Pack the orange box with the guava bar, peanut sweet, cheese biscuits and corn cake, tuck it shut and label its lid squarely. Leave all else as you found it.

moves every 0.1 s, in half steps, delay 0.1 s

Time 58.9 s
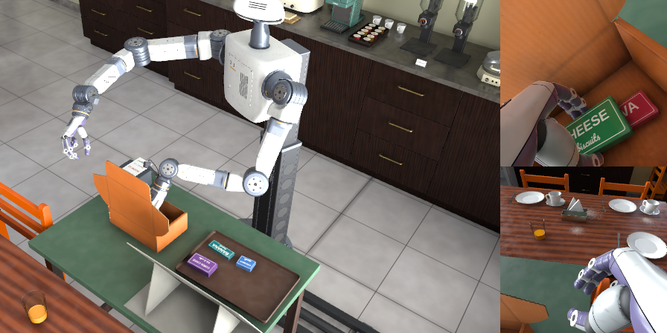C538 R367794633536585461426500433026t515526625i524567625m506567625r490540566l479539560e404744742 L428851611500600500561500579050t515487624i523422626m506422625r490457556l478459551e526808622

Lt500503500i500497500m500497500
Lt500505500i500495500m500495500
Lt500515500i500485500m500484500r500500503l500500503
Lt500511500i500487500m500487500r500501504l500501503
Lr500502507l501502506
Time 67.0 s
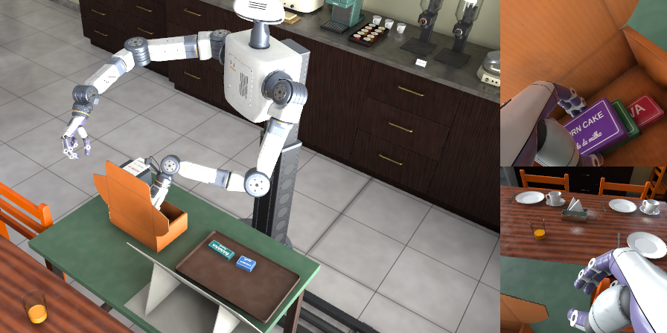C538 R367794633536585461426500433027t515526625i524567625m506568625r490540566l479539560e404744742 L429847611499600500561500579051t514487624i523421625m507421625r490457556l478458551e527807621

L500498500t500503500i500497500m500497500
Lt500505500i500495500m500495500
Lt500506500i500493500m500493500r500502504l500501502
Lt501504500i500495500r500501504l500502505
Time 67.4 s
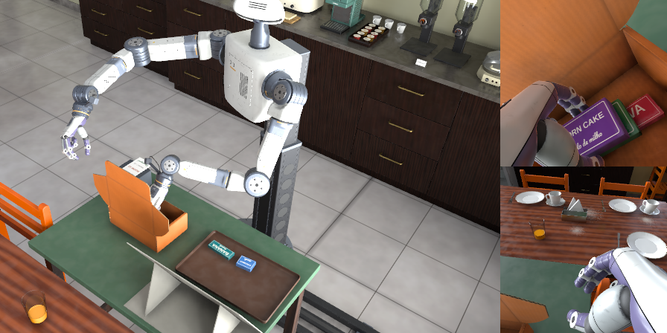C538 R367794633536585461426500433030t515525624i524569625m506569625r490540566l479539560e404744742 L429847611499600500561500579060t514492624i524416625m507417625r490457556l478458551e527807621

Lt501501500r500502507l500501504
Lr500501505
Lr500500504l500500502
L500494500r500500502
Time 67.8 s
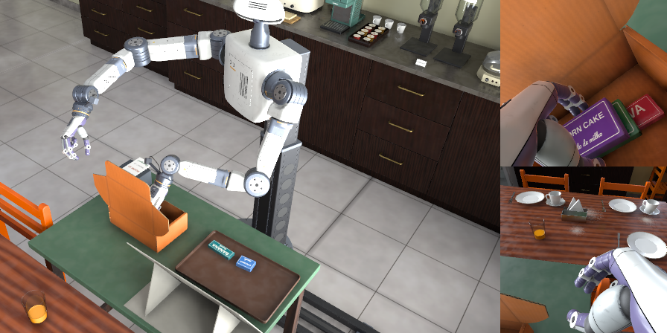C538 R367794633536585461426500433030t515525624i524569625m506569625r490540566l479539560e404744742 L429847611499600500561500579066t515494624i524413625m507413625r490460563l478460556e527807621

L500468500r500500502l500500502
L502438499e492490482
L513414500r500500501l501500501e495486477
R503498497501500502500 L525406498l501500501e503488476
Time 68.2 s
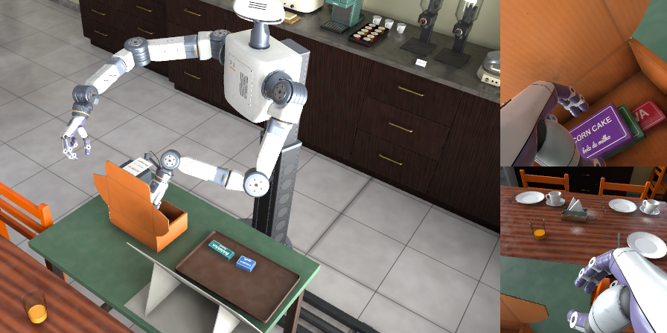C538 R367794633536585461426500433030t515525624i524569625m506569625r490540566l479539560e404744742 L429839611499600500561500579066t515494624i524413625m507412625r490460565l478460558e526807619

R519488488502498508500 L540408487504498505500e519492475
R538476473507494515500 L553418470507494510500l500501501e538496469
R557460456510492524500 L562428451512492517500
R573452445514490529500 L566436439515490520500
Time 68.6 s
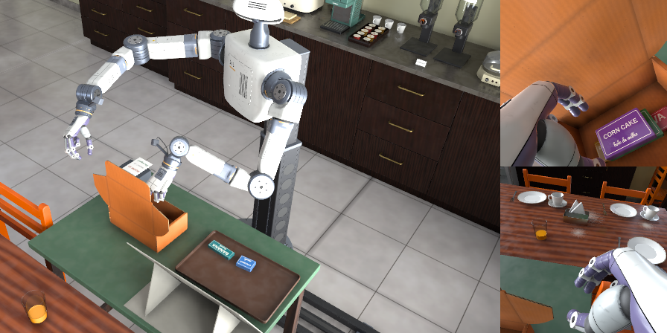C538 R371792630531588464428497431030t515525624i524569625m506569625r490540566l479539560e403741742 L437821607494600503559501581066t515494624i524413625m507412625r490460566l479461559e530805614

R580448441514488531500 L566438432516490522500
R580448441514488531500 L566438430516490524500
R578450441514488531500e514440439 L562440432514490525500
R578452441514488531500 L560444432514488523500
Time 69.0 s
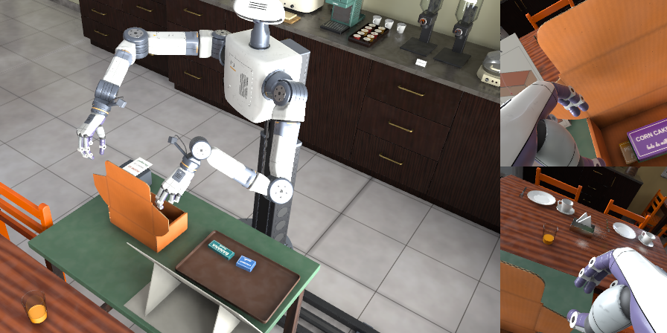C538 R386782619513596474435489425030t515525624i524569625m506569625r490540566l479539560e404730734 L450809594477597512553502585066t515494624i524413625m507412625r490460566l478461559e545804608

R580458441515488533500 L549452432513488521500
R580466441513488534500 L535464432513490521500
R578478441512488532500e534460424 L514480432512492519500
R576488442514490531500e540468422 L498494434511492515500
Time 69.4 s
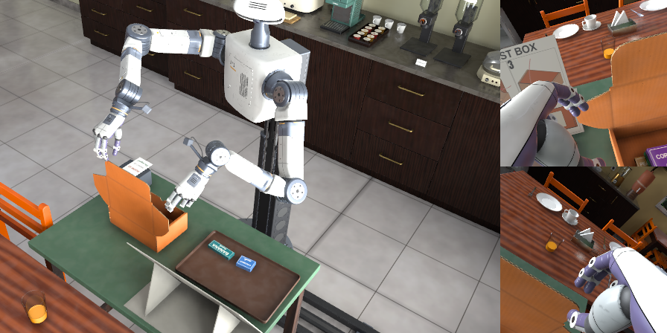C538 R401774608493598483445482419030t515525624i524569625m506569625r490540566l479539560e409720720 L458799581462591519547501588066t515494624i524413625m507412625r490460566l478461559e556803606

R578494441514490531500e546474416 L487502435509492516500
R573498445514490529500e548482421 L482506438509494514500
R550500465509492520500 L487504460505496509500
L495502485
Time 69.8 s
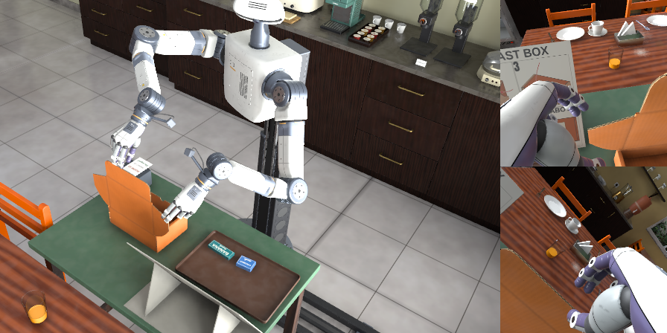C538 R415773597474596491455480413030t515525624i524569625m506569625r490540566l479539560e417715704 L455800569453585523543500590066t515494624i524413625m507412625r490460566l478461559e557802605

hold
hold
R498500501
hold
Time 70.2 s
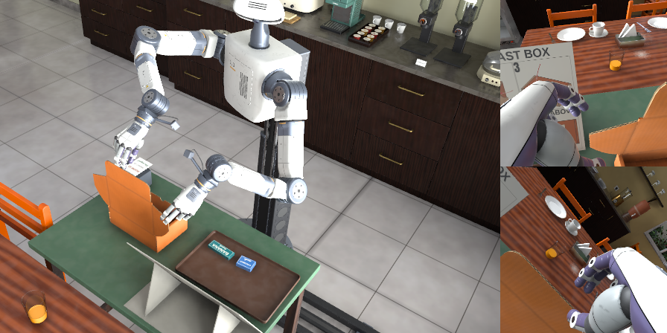C538 R415773597472596491456479413030t515525624i524569625m506569625r490540566l479539560e419714702 L455799569452585523542500591066t515494624i524413625m507412625r490460566l478461559e556802605

hold
L501500497
L499500498
hold
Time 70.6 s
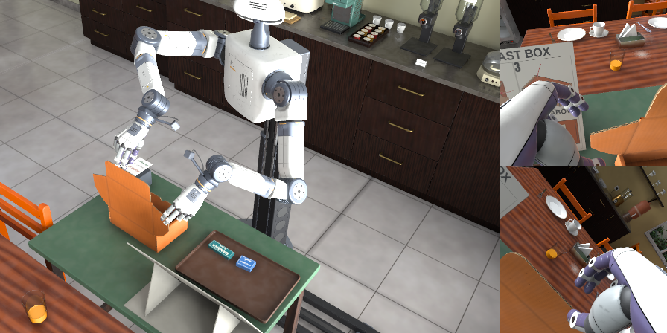C538 R416773596472596491456479413030t515525624i524569625m506569625r490540566l479539560e419715702 L455800568452585523542500591066t515494624i524413625m507412625r490460566l478461559e556802605

hold
hold
R497526499t500506500i500495500m500495500
R495552497
R497568497t500505500i500495500m500495500
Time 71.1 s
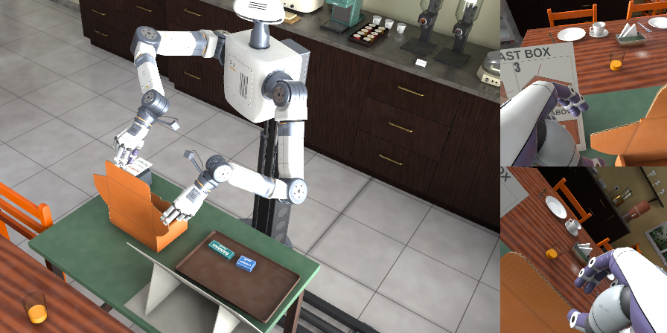C538 R415774596472596491456479413027t515526625i524568626m506568625r490540566l479539560e419715701 L455800568452585523542500591066t515494624i524413625m507412625r490460566l478461559e556802605

R499562498t500505500i500494500m500495500e499530492
R500550500i500495500m500495500
R500534500t500505500i500494500m500495500
R501520502t500505500i500494500m500495500
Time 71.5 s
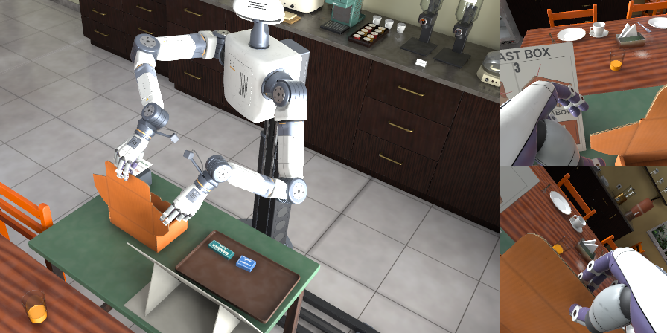C538 R415786596472596491456479413013t515533625i524561626m506561626r490540566l479539560e419722700 L455800568452585523542500591066t515494624i524413625m507412625r490460566l478461559e556802605

Rt500505500i500494500m500495500
Rt500505500i500494500m500494500
R500500500t500505500m500494500
Rt500505498i499496498m500498498
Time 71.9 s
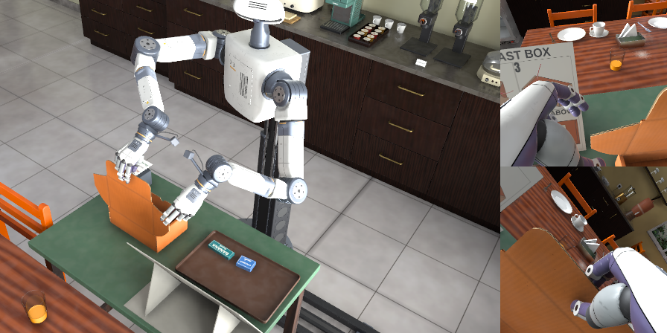C538 R415789596472596491456479413002t515538625i524555626m506554626r490540566l479539560e419723700 L455800568452585523542500591066t515494624i524413625m507412625r490460566l478461559e556802605

R500502500498500501500t501514494i498492496m500496496r500500497l500500498
R501504504487500506500t502522490i497489494m499493494
R502502508475502514500i497488495m499492496r500500497l501500497
R506504511466502517500r500500497
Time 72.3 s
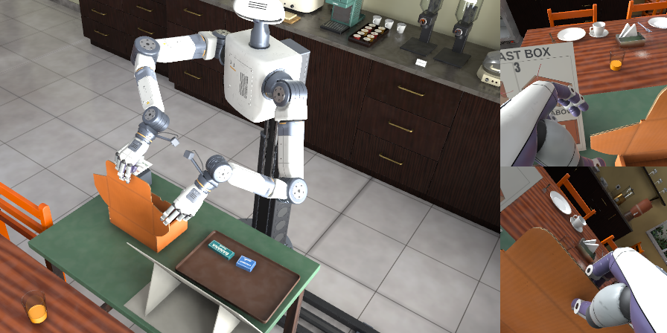C538 R415789596471595489456476414000t516540624i524554626m506553624r490540564l478540558e418724700 L455800568452585523542500591066t515494624i524413625m507412625r490460566l478461559e556802605

R507504510466502517500i496487495r500500497l501501498e485532519
R507506510466506519500r500500497l500500498e492536509
R507506508469512521500r500500497l500500498
R509508508468514519500
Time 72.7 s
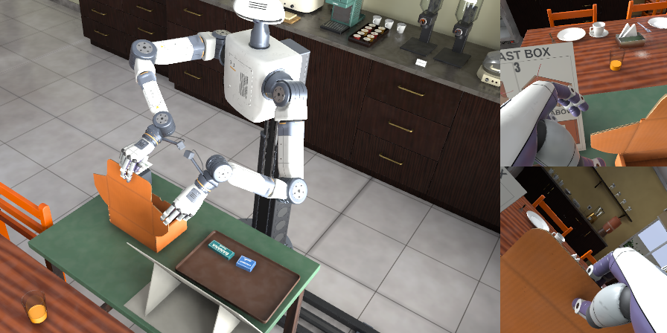C538 R416789598459586469458452423000t515540624i523554626m505553625r490540561l479540555e415730704 L455800568452585523542500591066t515494624i524413625m507412625r490460566l478461559e556802605

R509508510468514519500r500501497l500501498
R509510510467512521500
R507510510467510521500
R507512510467508523500t504521491i499489495m500490494r499501499l500501498
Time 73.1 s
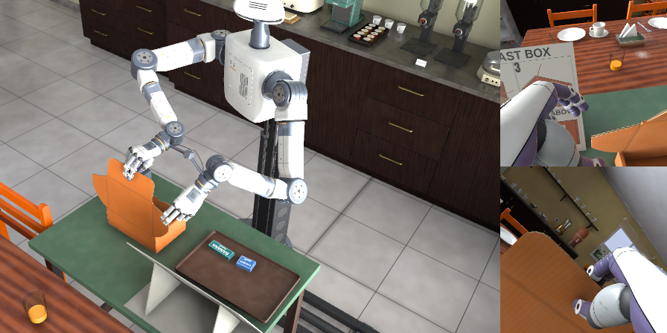C538 R417790599446572457459432439000t514540624i522553625m505554625r491541557l479541553e416739703 L455800568452585523542500591066t515494624i524413625m507412625r490460566l478461559e556802605

R507514510467506523500e514568498
R510514511468504525500
R510514511466502526500i498491497m499488494r500502499e519570500
R509516510467502527500e523572501
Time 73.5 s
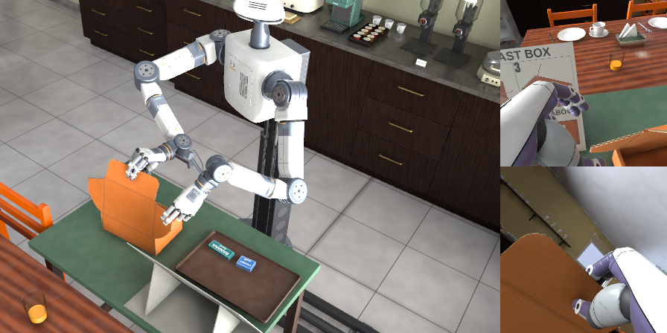C538 R419791601435553446468416457000t514540624i524552625m507555625r490542556l478542551e419751702 L455800568452585523542500591066t515494624i524413625m507412625r490460566l478461559e556802605

R507518510468502525500e527578504
R507520510468502525500e530574503
R507522508469500527500e536572501
R507530508472500524500e540570500
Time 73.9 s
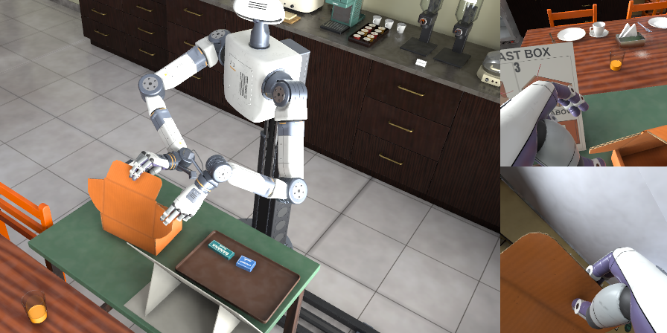C538 R420793603428529437481404477000t515540624i524552625m508554626r490543556l478542551e423765703 L455800568452585523542500591066t515494624i524413625m507412625r490460566l478461559e556802605

R507536508477500520500e542568501
R506548506485502513500e543564503
R505554503494502508500t504518492i497489495m498487492
R502546499499500503500
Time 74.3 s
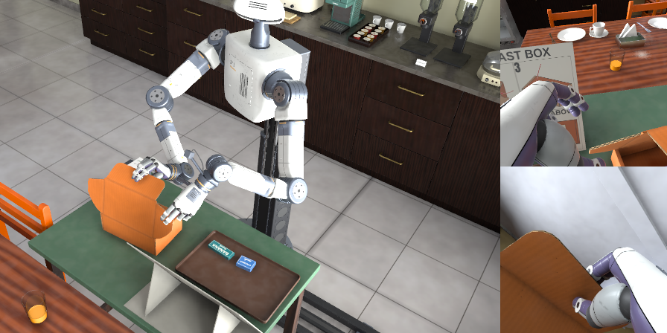C538 R421798605425508434494400494000t515542623i525554626m508555626r490543556l478542551e430778704 L455799568452585522542500591066t515494624i524413625m507412625r490460566l478461559e556802605

hold
hold
hold
R490514482504494499500t501515494i497491496m497491495 Lt500494500i500506500m500506500
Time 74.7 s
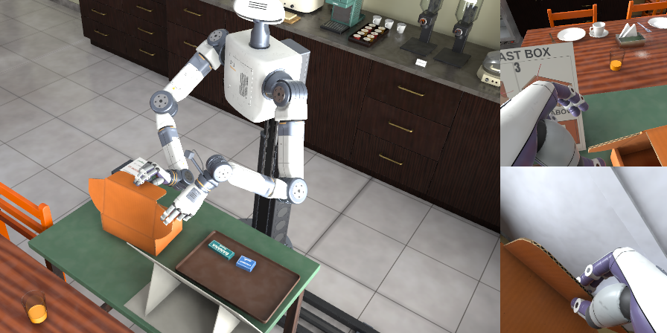C538 R422803605425505434496400496000t517540624i525554626m509554624r490543556l478542551e434782704 L455800568452585522542500591066t515494624i524413625m507412625r490460566l478461559e556802605

R482520470504488499500t500505498i499497499m499497499e509506495 Lt500488500i500512500m500512500
R475524462504484499500t500499500i500501500m501501500e514512498 Lt500488500i500512500m500512500
R476526464504484499500t500497500i500502500m501503500e516516499 Lt500489500i500512500m500512500
R484526471t500495500i500502499m501503499e518516498 Lt500490500i500505500m500505500
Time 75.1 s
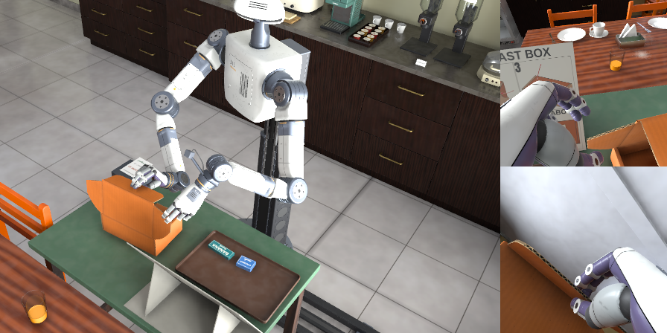C538 R419804601429505429497400496002t517540624i526558627m509557626r490543556l478542551e435783703 L455799568452585522542500591046t515484624i524423626m507423625r490460566l478461559e556802605

R493526483t499486500i500511499m499509498r500498504l500499504e521518500 Lt500496500i500506500m500505500
R497524490503498497500t499487500i499509498m499509498r500499503l500499503e518516498 Lt500497500m500504500
R498520494t499493501i498505498m496506499r500498506l501498506e514514504 Li500502500m500502500
R501494504509500495500t499499501i497499498r500499504l500499503e483504524 Lt500493499i500504499m499504499r500500499l501500499
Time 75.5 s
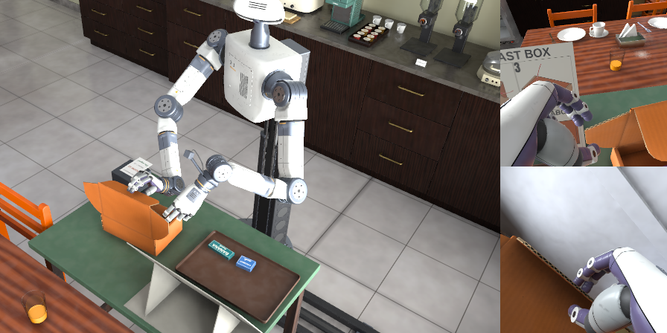C538 R417808598433506426497400495028t516528624i526571626m509570625r490542559l478541554e439786703 L455800568452585522542500591030t515476625i524432626m507431625r490460566l478461559e556802605

R507466515514502491500i497496498m497498499r500500504l500500503 Lt500497499i500502499m500502499r499500500l501500500
R509442522516500491500i498494499m498497500r500500502l500500502 Lt499500500i500499500m500501500r500500501
R510438526518500490500i499495499m498497500r500500502 Lt500502501i500498501m500499501r500500501l500500501
R510436526522500489500i500495500m499497501r500500502
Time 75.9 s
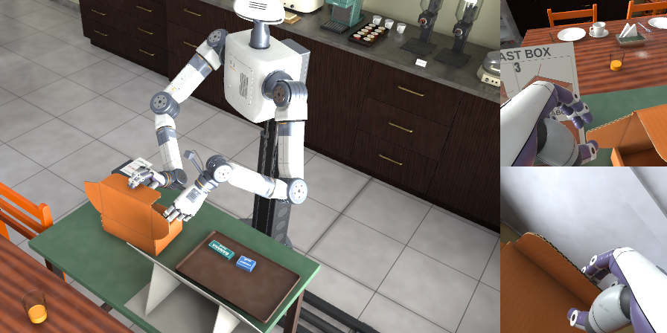C538 R419804600433514427493401488029t515526625i522571624m505571624r490541563l478540558e432785709 L455800568452585523542500591024t515472624i524434625m506434625r490460566l479461559e556802605

R515438527525500486500m501498501r500500502l501500501
R514440529530498482500i501499501r500499501e451460543
R508448531531498478500i501501501m502499500r500499501e454458540
R488460533527496472500i501501501e456458546
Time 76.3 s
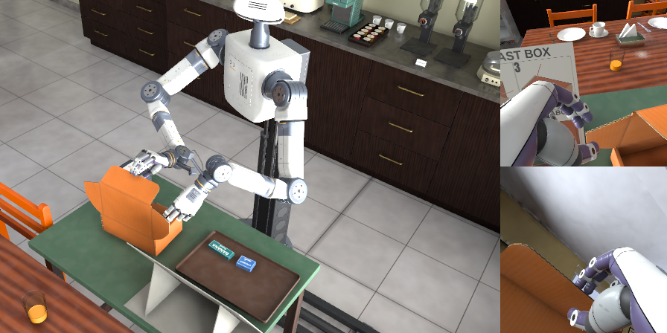C538 R422792606436532431483406472026t515527625i523566624m505568626r490541566l479539559e422779719 L455800568452585523542500591026t515474625i524432626m506433626r490460566l479461560e556802605

R467476536521494468500e459460555
R447486538516492465500 L500500500
R441492540516492463500
R439492539515492462500
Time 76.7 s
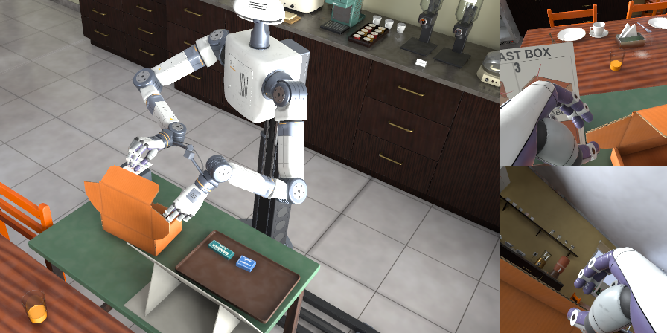C538 R417787613447555436466417456026t515527625i524567625m507567625r490540566l479539559e414771729 L455800568452585523542500591026t515473625i524432626m506433626r490460566l479461560e556802605

R439492539515492462500e470446562
R438494537513492462500e472440562
R438496537513492462500
R436498531515492462500
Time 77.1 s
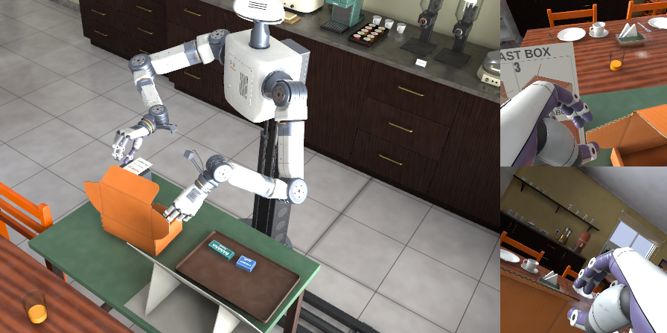C538 R406787621467573440449433446026t515527625i524567625m507567625r490540566l479539559e408761742 L455800568452585523542500591026t515473625i524432626m506433626r490460566l479461560e556802605

R438500524515492462500
R439508511515492462500
R439516501515492462500
R441522485514492464500e490428470
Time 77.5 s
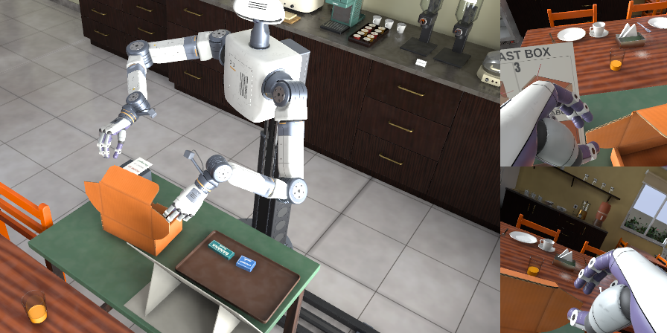C538 R394788626491584446437454437026t515527625i524567625m507567625r490540566l479539559e404749749 L455800568452585522542500591026t515473625i524432626m506433626r490460566l479461560e556802605

R444524476514492464500e494422447
R452524474511494469500e499428437
R459520476509496476500e504448440 Le503498503
R464518478508498480500e506478446 Le501500502
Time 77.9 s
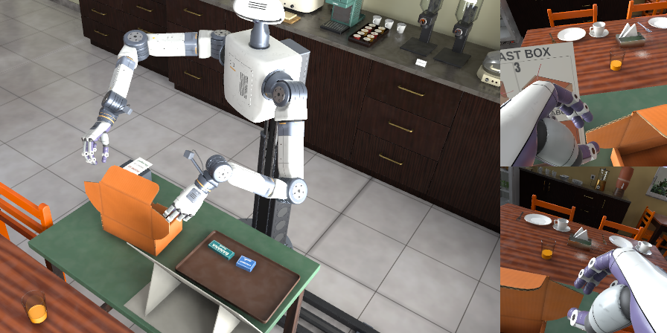C538 R384793622515588454433475430026t515527625i524567625m507567625r490540566l479539559e403735741 L455800568452585522542500591026t515473625i524432626m506433626r490460566l479461560e556802605

R465516477508498480500e506516454 Le500504500
R461520470510496478500
R454528467510494474500
R460530469508494474500
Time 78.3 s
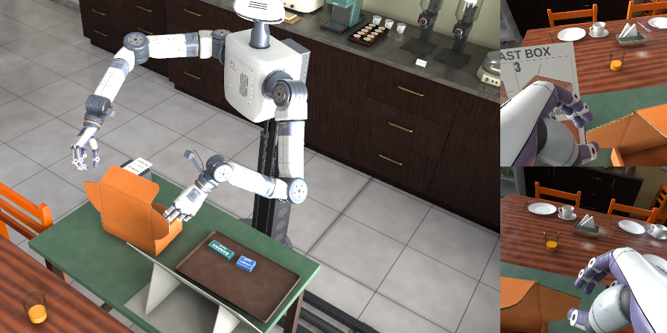C538 R377796617528587460431489428026t515527625i524567625m507567625r490540566l479539559e405737730 L455800568452585522542500591026t515473625i524432626m506433626r490460566l479461560e556802605

R479520481505496484500
R494506496
hold
hold
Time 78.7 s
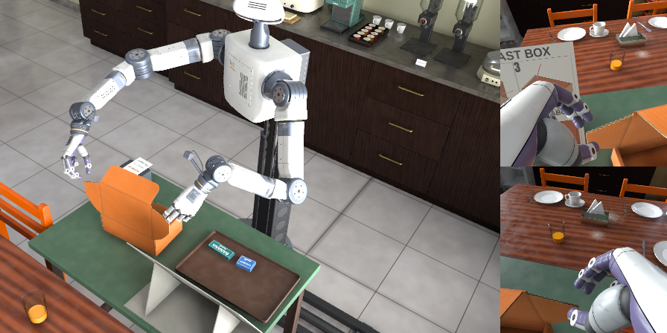C538 R372800613540585465433501426026t515527625i524567625m507567625r490540566l479539559e409746720 L455800568452585523542500591026t515473625i524432626m506433626r490460566l479461560e556802605

R498500501
hold
hold
L498500501
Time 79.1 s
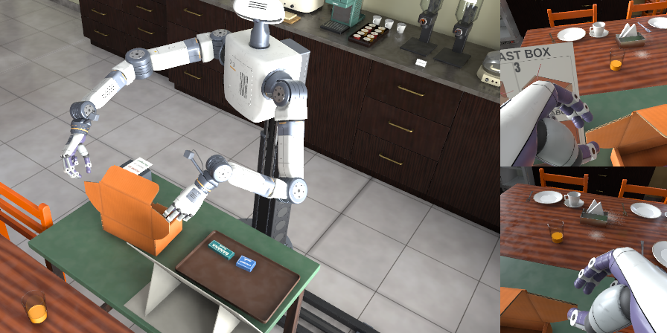C538 R372800614539585465433500426026t515527625i524567625m507567625r490540566l479539559e409746720 L455800568452585523542500591026t515473625i524432626m506433626r490460566l479461560e556802605

hold
hold
hold
R515526493496500501500t500505500i500497500m500496500 L485524500499486503500t500495500i500505500m500504500
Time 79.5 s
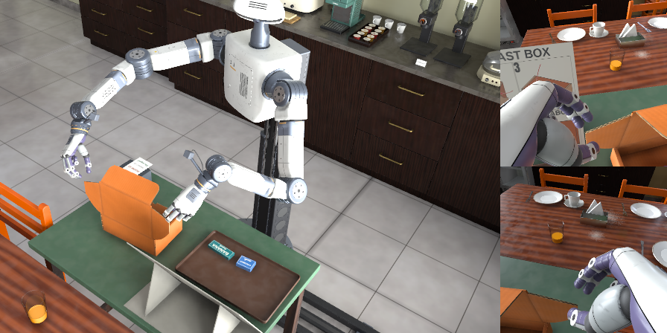C538 R372799614539585465433500426026t515527625i524567625m507567625r490540566l479539559e409746720 L455800568452585522542500591026t515473625i524432626m506433626r490460566l479461560e556802605

R527550487494500502500t500506500i500495500m500495500 L473548500497476503500t500493500i500506500m500506500
R534566481t500506500i500495500m500495500 L463564508497480503500i500507500m500506500e480528536
R524556477t500506500i500495500m500495500 L465558509t500494500i500507500m500506500e485518524
R515538482t500505500i500495500m500495500 L477538507t500494500i500507500m500506500
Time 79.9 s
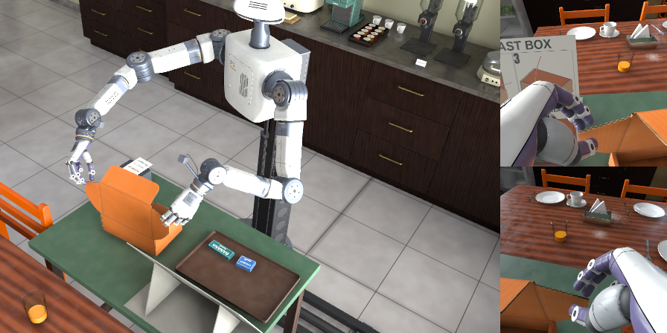C538 R376807611539584463433498426016t515532625i524563625m507563625r490540566l479539559e410750719 L450807568448584516532502595015t515468625i524438626m506438626r490460566l479461560e553806610

R508514491t500506500i500495500m500494500 Lt500494499i500507499m500506499
Rt500506500i500495500m500494500 Lt500494499i500507499m500506499
Rt500506500i500495500m500494500 Lt500495500m500503500
Rt500502499i500494500m500499499 L500500500t500496499i499501500m500502499
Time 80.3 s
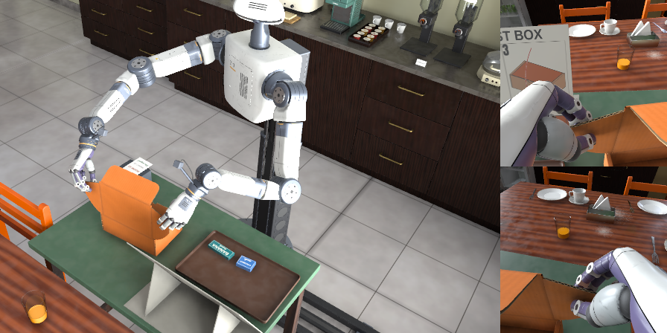C538 R379812609539584463433498426003t515539625i524557626m507556626r490540566l479539559e411753717 L448812569448584515532502595001t515462625i524447626m506444626r490460566l479461560e552807612

R501500502500502500500t500505498i500499499m499496498 L501500502500498500500t501489496i498504498m500505497r500500497l500500498
R506500506500514500500t501512496i499497498m499493497r500500498l500500499e486468515 L503500510502486499500t502483492i498507496m499508495l501500497
R514498512502526499500t502519493i498494497m499490496r500500497l500500497 L506500519503472497500t502482492i498508496m499509495r500500497
R518498517502530499500t502521492i498493497m499489495r500500497 L506498525501468497500i498509496m499510495r500500497l501499497
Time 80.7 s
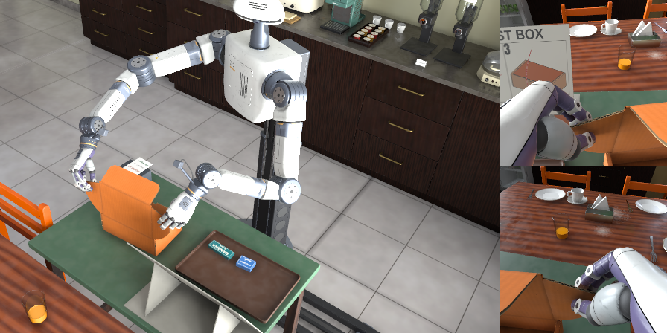C538 R379812609537584461430498428000t515540625i524553625m506556626r490540566l479539559e410751718 L448812569448584514529502596000t515460624i523448625m507445625r490460564l479461558e551808613

R518500515501528497500t502519492m499488494r500500497l501500498e494418496 L504498524502470499500i498509497r500500497
R518500511501526497500r500500497l501501498e499438492 L500500521502474499500r500500497l500500498
R523502507503526497500r500500497l501501498e501460497 L498500520502474499500t504483493i498508497r500500497l500500498
R529502505501528497500t504518493r500500497l500500498e497494509 L493500525500472500500e483508518
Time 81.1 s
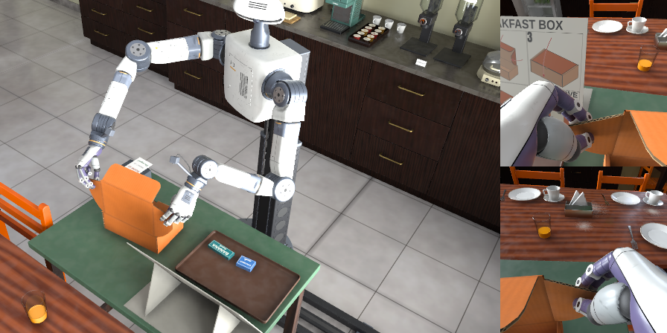C538 R381812613529585456418499443000t514542624i523553625m507556626r490540562l479540556e408736719 L449812573447585504508500600000t514459624i523449625m506444625r490460561l479460555e547811620

R533502506499530498500r500500497l500500498e495516518 L491498532501470502500t505483494m499511495r500499497l500499498e464514537
R539502502497534499500 L484500537501468502500e457510531
R544502499497538499500i498492497m498487493r500501498l500501498 L479500540501464502500e456502514
R549504495496540499500 L476504541498460501500t506485494i497511495r499499499l500499499e459492496
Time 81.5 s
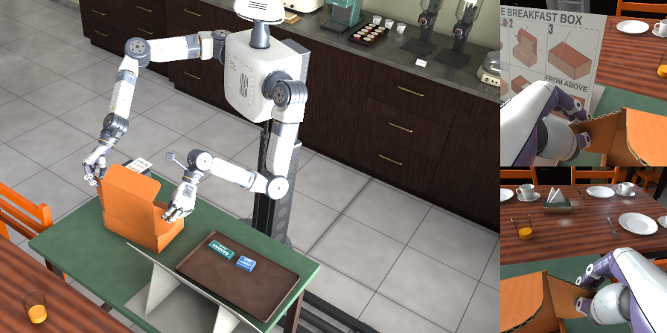C538 R385812615520585451408499462000t514543624i523555625m507556626r490540558l479540553e407737723 L449812577447584493487500599000t513458623i524446626m506444626r490459557l479459552e541813626

R548506493494540500500i498488496m499490495 L477506539497460503500i497514495m500509496e454496513
R550514499490536503500i499488496r499501499l500501499 L478512543492464507500e460504534
R552522504483532506500i499489496m501493497 L482520548487468511500i498514495m499506497r500498499e475510548
R550532513476522510500e509570508 L489532552480478515500
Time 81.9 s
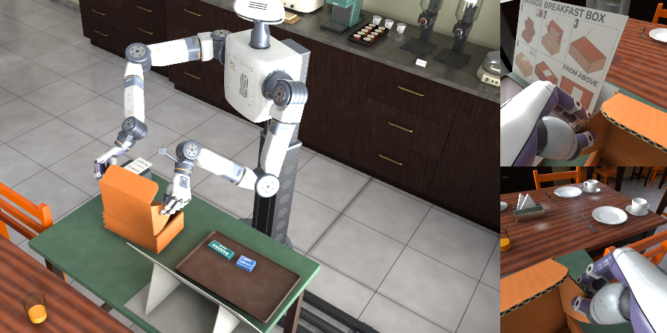C538 R392812615504583444401497488000t517542624i524558626m505552624r490541557l479541551e408742722 L446812584449582476461502592000t517459624i524443627m507448624r490458557l478459551e534812628

R546542519471512514500t497518493i497487495m500495498r500502499e511594528 L498542551472488517500t499483493i496515494m499503498
R541554524468502517500e516610550 L505552549468500519500
R535560524466494519500e527620558 L508560544468508517500t497483493m500501499e565508494
R528566521467488521500e537622564 L509566535467512515500t496484494e567502479
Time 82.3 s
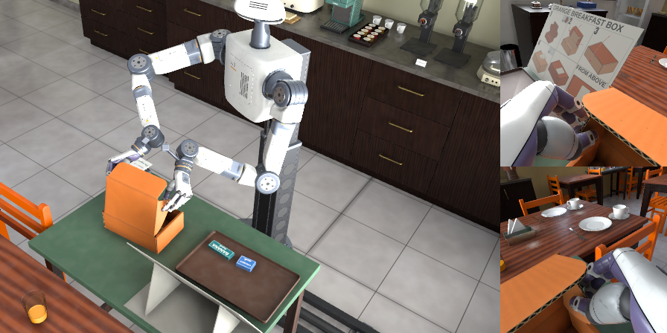C538 R399817621488570430401486502000t519542624i524560627m506552625r490543556l478542551e409758727 L447817592444569455448514585000t520459624i525441627m505449624r490457556l478458551e538816636

R524570517469486521500t495516494e549618560 L509570527465514515500e560502489
R521572514469484522500e556610551 L505572523464516514500t495486494e551504507
R518568511472484524500e568606543 L503570522466518513500e537502503
R515548508482486516500t495515493m500493496e557580534 L499548517479516507500
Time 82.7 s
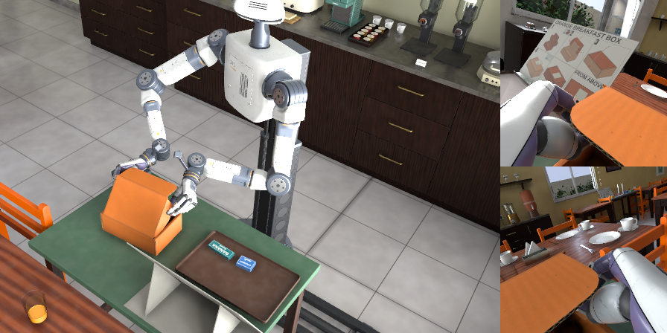C538 R402827625483550415404470502000t518542625i524562627m506553626r490543556l478542551e417780739 L450827598435550443450529582000t519458624i524439628m506448624r490457556l478458551e550816635

R512524498496492506500e534542521 L496522506494510500500t494487495
R504488486512496492500e507510515 L488488495514506491500
R500462481526498483500t494515494e493492511 L484464488529504484500
R501462483524496484500e490488507 L485464492525504486500
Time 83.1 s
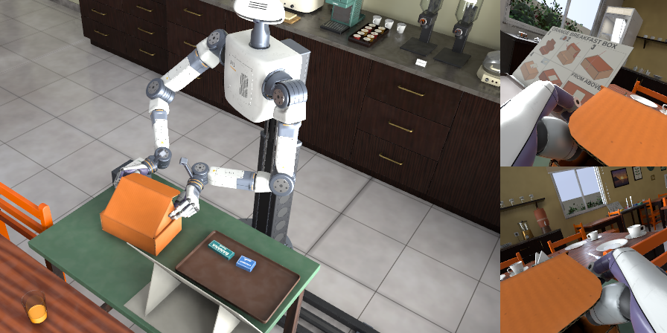C538 R403831627483544412406465501001t518542624i524563627m506553626r490543556l478542551e425790744 L451831599432544441453534581001t518459624i524438628m505448624r490457556l478458551e552816635

L489482497t494486495i497521493m501502500
R506498494t493515494i497482494m500494497 L492498502505506496500
hold
hold
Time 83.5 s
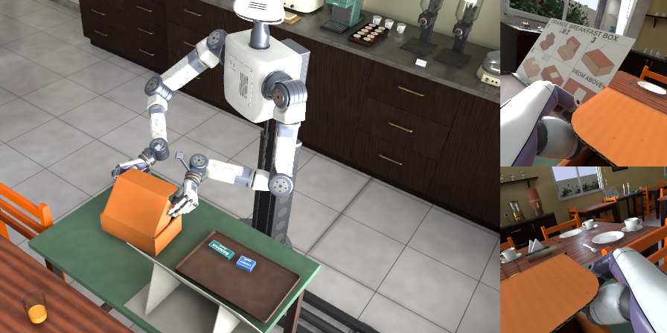C538 R402827625486554417404472498001t518542624i524562627m506553625r490543556l478542551e423789745 L450827597435554446454528584001t518459624i526438628m506447625r490457556l478458551e551816634

Rt492515493 Lt493486493
R506500494t495509497i499489497m500496499 L491500505t495491496i496513496m500501499
R504496492503494497500t499502500i500498500m500499500 L490496503501506497500t499499500i499502500m500501500
R500494494505492496500t500498500i500502500m500502500 L490494503503506497500t500502500i500498500m500498500
R494492494505492496500t500497500i500503500m500504500 L492492501505506496500t500504500i501497499m500496500
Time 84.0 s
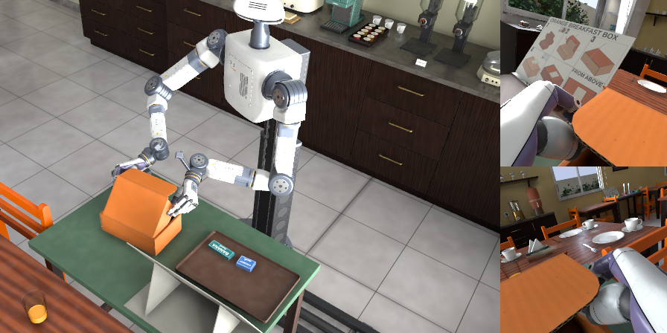C538 R402826625487555417404472497003t519541625i524563627m507554626r490543556l478542551e423788745 L450826597435555447454527585002t519460624i525438628m507447625r490457556l478458551e551816634

R491490505506494498500t498491499i499505498m500508499r500499501l500499501 L503488501505504496500t499508500i500494499m500492500r500501501l500501501
R490478528t497477499i500515498m500519500r500499502 L523478512503504497500t497513500i499492497m500487500r500500503l500501504
R494468552503496501500t497470500i499522497m500525500r500498506l501498505 L544468526499504498500t497510500i498496497r500502505l500501503
R497460568t498478500i500517499m500522500r500499504l500499503e482470569 L557460532497504499500i498501498r500501503l501501506
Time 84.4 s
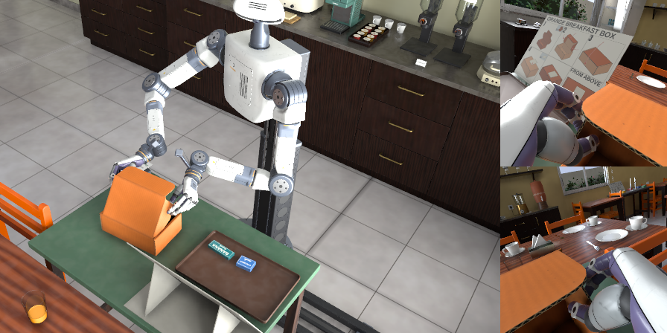C538 R401824626491557419404474493023t517530624i523572626m507564625r490542557l478541552e420785747 L451824598435557450457525586019t518468624i526430627m507438625r490458557l478459553e552816634

R496462564504494505500i500505500m500512500l501499505e481462565 L557466526497506499500i499504500r500503504l501501504
R487468546512488511500m500504500r500498503l500499504 L545486509497512497500r500502504l501501504
R479476528521482514500r500498503l501499504 L535506491496518495500t499500500i500502500
R476480518526480517500r500499503l500500502 L529516480496522493500r500500502
